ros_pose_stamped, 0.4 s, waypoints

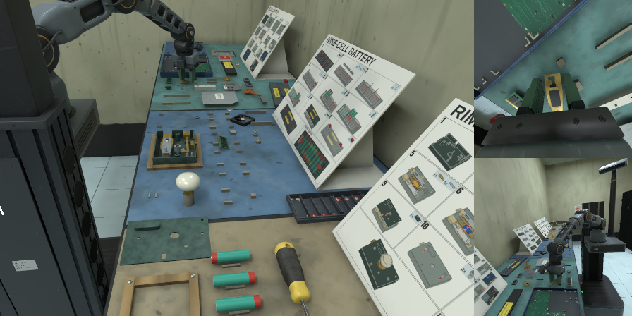R 570 -378 822, 14 -7 -99, -45 -89 0, 36. Base. Camera -770 -372 1225, 85 -15 -51, -15 -99 4
pose: {position: {x: 0.5705, y: -0.3779, z: 0.8216}, orientation: {x: 0.970, y: -0.231, z: 0.077, w: 0.016}}
gripper: {position: 0.0362}
base: {forward: 0.0000, left: 0.0000, turn_left: 0.000}

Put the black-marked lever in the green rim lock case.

pose: {position: {x: 0.5705, y: -0.3779, z: 0.8205}, orientation: {x: 0.970, y: -0.230, z: 0.075, w: 0.020}}
gripper: {position: 0.0312}
base: {forward: 0.0002, left: 0.0000, turn_left: 0.000}
